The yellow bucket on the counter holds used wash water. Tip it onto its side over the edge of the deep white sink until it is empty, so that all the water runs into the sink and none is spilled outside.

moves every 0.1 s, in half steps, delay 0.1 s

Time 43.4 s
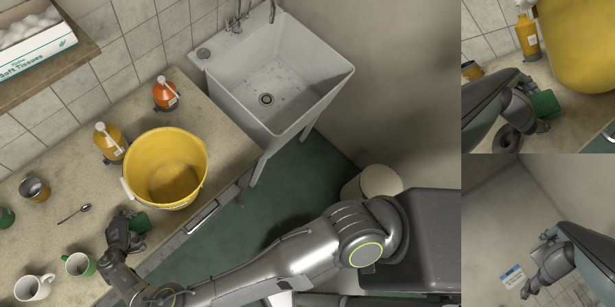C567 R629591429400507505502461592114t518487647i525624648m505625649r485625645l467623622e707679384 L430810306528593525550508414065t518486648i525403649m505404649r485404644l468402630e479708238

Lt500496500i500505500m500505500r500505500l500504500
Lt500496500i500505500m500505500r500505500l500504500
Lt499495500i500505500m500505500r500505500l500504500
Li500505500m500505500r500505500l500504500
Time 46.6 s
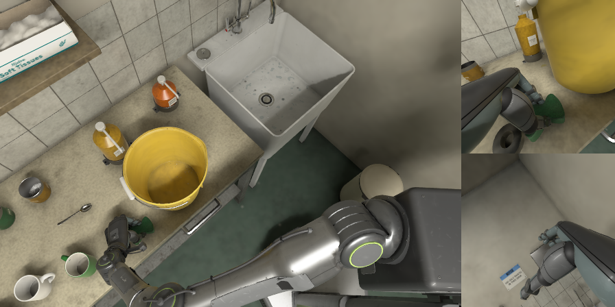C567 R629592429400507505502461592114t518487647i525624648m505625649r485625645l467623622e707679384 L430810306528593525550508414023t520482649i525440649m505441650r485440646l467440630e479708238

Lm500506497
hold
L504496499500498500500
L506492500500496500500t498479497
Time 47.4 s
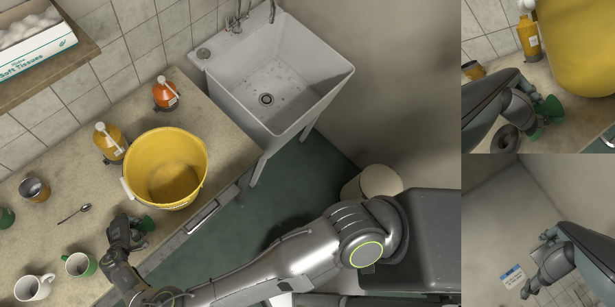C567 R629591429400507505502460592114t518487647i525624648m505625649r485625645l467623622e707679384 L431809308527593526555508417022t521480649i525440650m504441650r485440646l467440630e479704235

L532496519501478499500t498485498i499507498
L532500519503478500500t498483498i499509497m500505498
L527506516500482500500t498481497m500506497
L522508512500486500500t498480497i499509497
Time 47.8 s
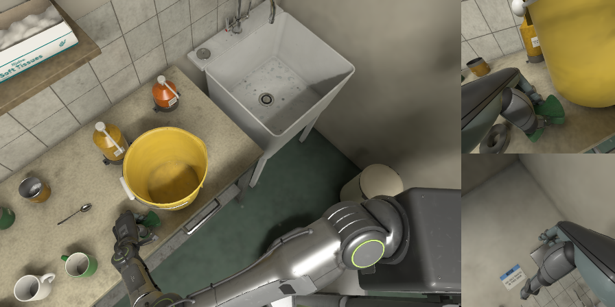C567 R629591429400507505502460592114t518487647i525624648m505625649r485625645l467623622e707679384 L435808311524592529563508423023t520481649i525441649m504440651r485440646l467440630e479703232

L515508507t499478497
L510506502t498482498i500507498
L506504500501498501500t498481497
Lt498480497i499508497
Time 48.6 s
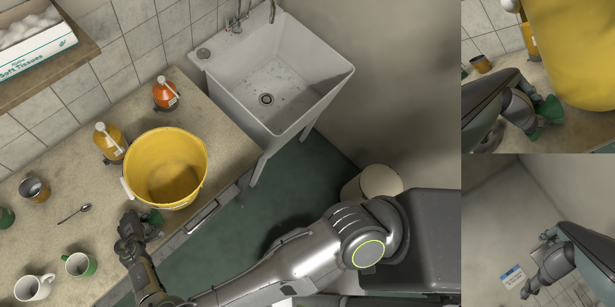C567 R629591429400507505502460592114t518487647i525624648m505625649r485625645l467623622e707679384 L437810313522593530567508427020t521480649i525442649m505441650r485440646l467440630e480704231

L501500499t498483498i499501499m500500499r499497501l498496502
L501498499t497503502i501474505m499474504r498479505l494476504
L500498500t498521501i500445503m500447502r497448503l497449498
L499498499t498526499i500442499m501447499r500443499l500449493
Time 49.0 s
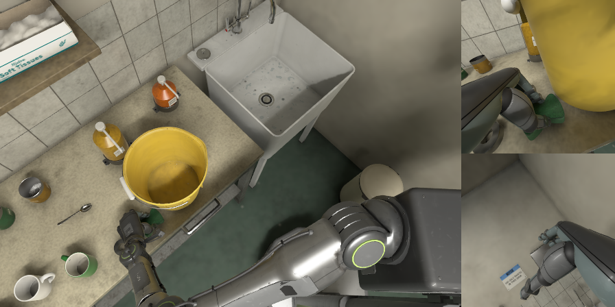C567 R629591429400507505502460592114t518487647i525624648m505625649r485625645l467623622e707679384 L437810312522593530567508427041t520485650i526428652m504425653r484430648l462424634e480704231

L497500500t499529495i499458494r499450494l504470492
L497498500t500516496m500483496r503478495l504487494
L499494499t500506498i500494498r502493498l503493496
L501492499t500499500r502501500l502495497
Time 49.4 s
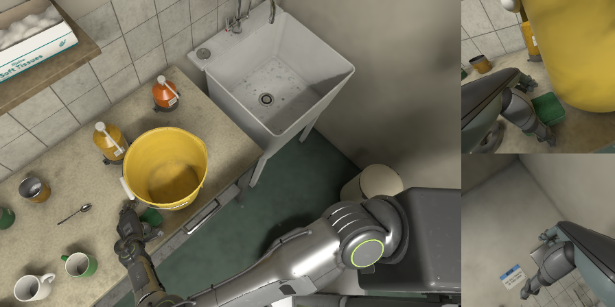C567 R628592429400507505502461592114t518487647i525624648m505625649r485625645l467623622e707679384 L437810313522593531567508426114t518514646i525375648m505378650r484373644l466381625e480704231

hold
L501492499
L500494497
hold
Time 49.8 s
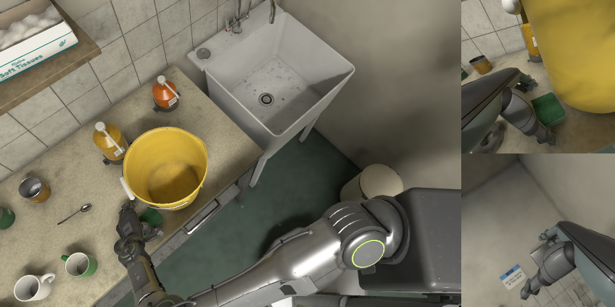C567 R629591429400507505502460592114t518487647i525624648m505625649r485625645l467623622e707679384 L437810313522593531567508426114t518513647i525375648m504376649r485374645l467379623e480704231

L500496497
hold
L501494499
L501494499
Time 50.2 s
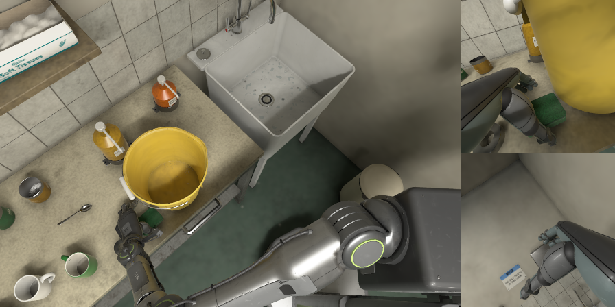C567 R629591429400507505502461592114t518487647i525624648m505625649r485625645l467623622e707679384 L436809313522593531567508426114t518513647i525375648m504376649r485374645l467379623e480703231

hold
hold
hold
hold
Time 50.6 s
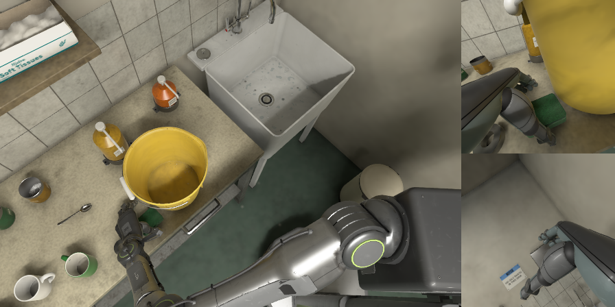C567 R629591429400507505502461592114t518487647i525624648m505625649r485625645l467623622e707679384 L436809313522593531567508426114t518513647i525375648m504376649r485374645l467379623e480703232

hold
hold
L501496499
L500494497
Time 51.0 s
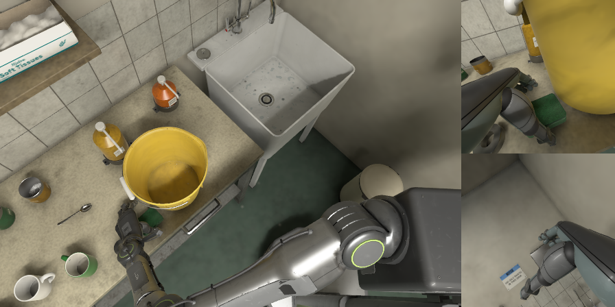C567 R629591429400507505502461592114t518487647i525624648m505625649r485625645l467623622e707679384 L436809313522593531567508426114t518513647i525375648m504376649r485374645l467379623e480703232

L500490497
L497486494500502500500
L494476491500504500500
L487466487500506500500
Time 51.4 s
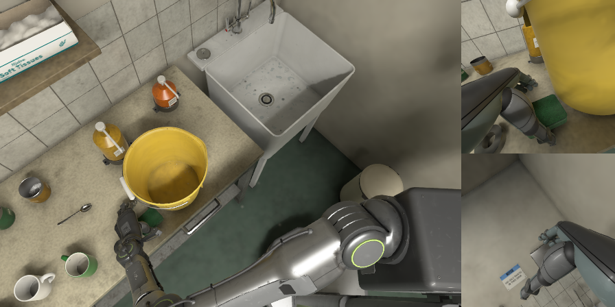C567 R629591429400507505502461592114t518487647i525624648m505625649r485625645l467623622e707679384 L435808313523593530567508426114t518513647i525375648m504376649r485374645l467379623e479702232

L476452481500508500500
L468442476500510500500
L458434471500510500500
L452428468500512500500
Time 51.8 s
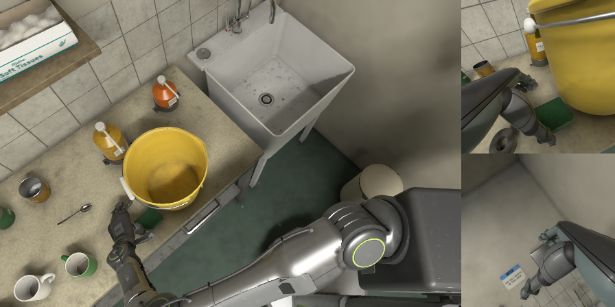C567 R629591429400507505502461592114t518487647i525624648m505625649r485625645l467623622e707679384 L432801311524593529564508423114t518513647i525375648m504376649r485374645l467378623e477696232

L448426467500512500500
L449424468500514500500
L454420470501514499500
L458418471500514500500
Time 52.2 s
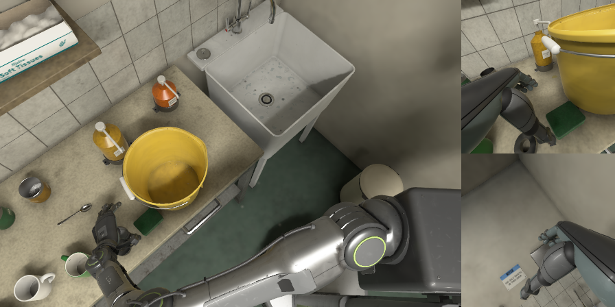C567 R629591429400507505502460592114t518487647i525624648m505625649r485625645l467623622e707679384 L423790306526593527558508419114t518513647i525375648m504376649r485374645l467378623e473686235

L466418477500514500500
L475424483500512500500
L485440487501510499500
L490458490
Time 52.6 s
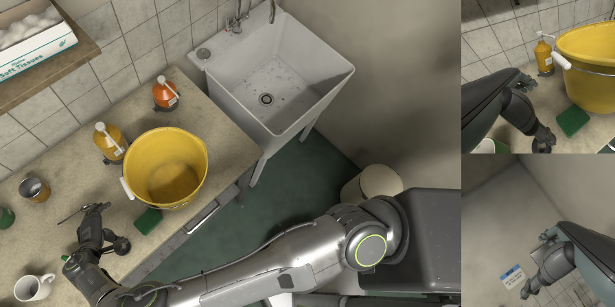C567 R629591429400507505502461592114t518487647i525624648m505625649r485625645l467623622e707680384 L418778302528593525552507415114t518513647i525375648m504376649r485374645l467378623e471677238

L496476493
L499486496500502500500
hold
hold
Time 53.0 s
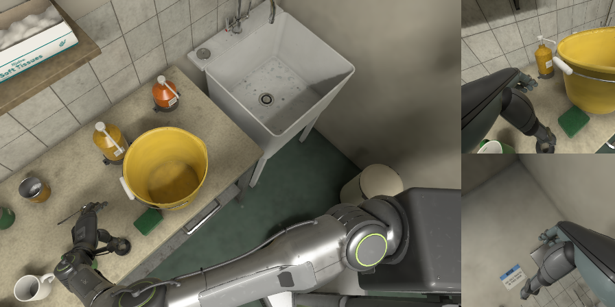C567 R629591429400507505502461592114t518487647i525624648m505625649r485625645l467623622e707680384 L416774302529593525550508414114t518513647i525375648m504376649r485374645l467378623e470673239

hold
hold
hold
hold
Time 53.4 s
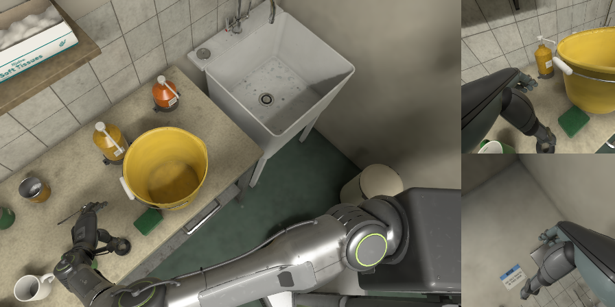C567 R629591429400507505502461592114t518487647i525624648m505625649r485625645l467623622e707679384 L416774302529593525550507414114t518513647i525375648m504376649r485374645l467378623e470673239

hold
hold
hold
hold
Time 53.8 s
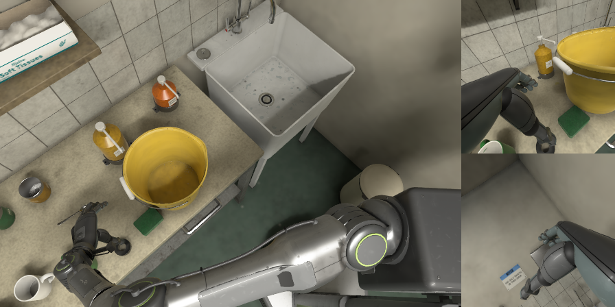C567 R629591429400507505502461592114t518487647i525624648m505625649r485625645l467623622e707679384 L416774302529593525550507414114t518513647i525375648m504376649r485374645l467378623e470673239

hold
hold
hold
hold
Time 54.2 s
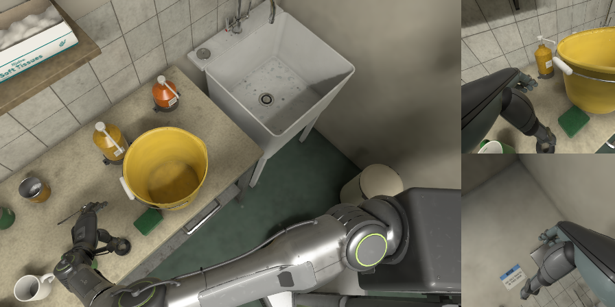C567 R629591429400507505502461592114t518487647i525624648m505625649r485625645l467623622e707679384 L416774302529593525550507414114t518513647i525375648m504376649r485374645l467378623e470673239

hold
hold
hold
hold
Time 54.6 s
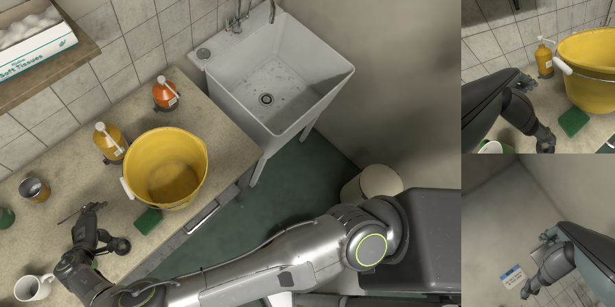C567 R629591429400507505502461592114t518487647i525624648m505625649r485625645l467623622e707679384 L416774302529593525550507414114t518513647i525375648m504376649r485374645l467378623e470673239

hold
hold
hold
hold
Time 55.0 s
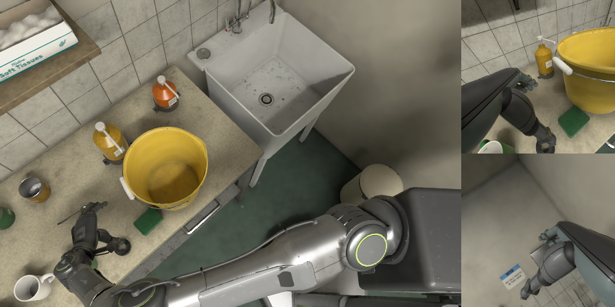C567 R629591429400507505502461592114t518487647i525624648m505625649r485625645l467623622e707679384 L416774302529593525550507414114t518513647i525375648m504376649r485374645l467378623e470673239

hold
hold
hold
hold
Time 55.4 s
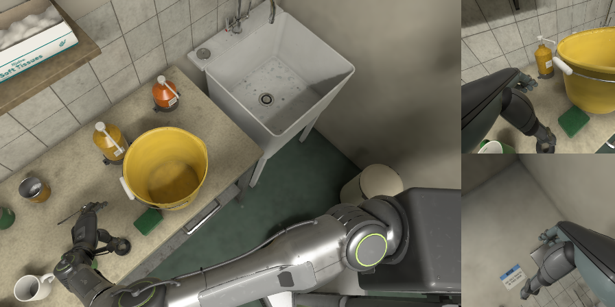C567 R629591429400507505502461592114t518487647i525624648m505625649r485625645l467623622e707679384 L416774302529593525550507414114t518513647i525375648m504376649r485374645l467378623e470673239

hold
hold
hold
hold
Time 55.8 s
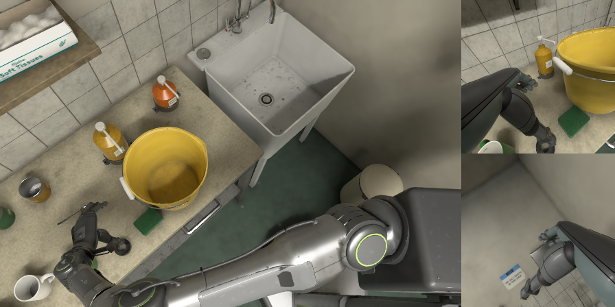C567 R629591429400507505502461592114t518487647i525624648m505625649r485625645l467623622e707679384 L416774302529593525550507414114t518513647i525375648m504376649r485374645l467378623e470673239

hold
hold
hold
hold
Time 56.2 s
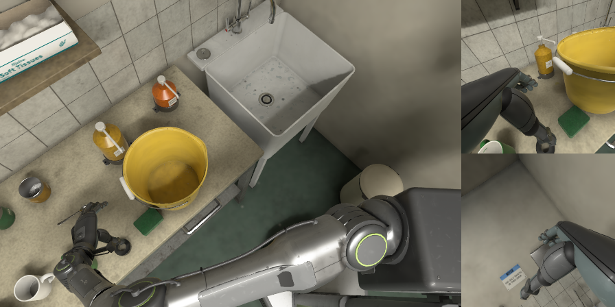C567 R629591429400507505502461592114t518487647i525624648m505625649r485625645l467623622e707679384 L416774302529593525550507414114t518513647i525375648m504376649r485374645l467378623e470673239

hold
hold
hold
hold
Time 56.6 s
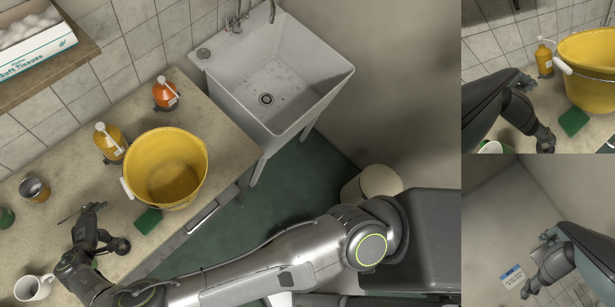C567 R629591429400507505502461592114t518487647i525624648m505625649r485625645l467623622e707679384 L416774302529593525550507414114t518513647i525375648m504376649r485374645l467378623e470673239

done
